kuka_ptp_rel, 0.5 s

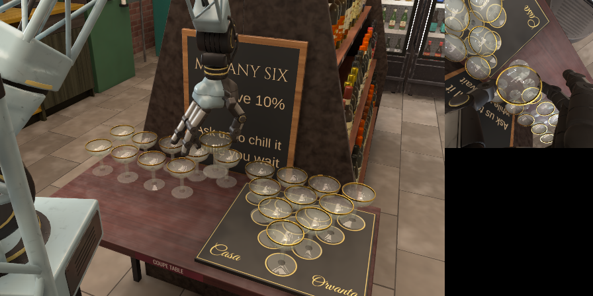R joints 50 32 26 112 -21 40 -125, 586 -294 240, 0 0 -100, -41 91 0, 79, tips 0 -52 176, 30 95 176, 0 50 178, -30 108 170. Torso joints 529. Base. Camera -348 -346 721, 88 3 -48, 4 -100 2

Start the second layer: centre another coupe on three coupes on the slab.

PTP_REL {A1 7.91, A2 4.05, A3 -0.43, A4 -8.57, A5 0.05, A6 4.60, A7 -10.40}
GRIP(63.8)
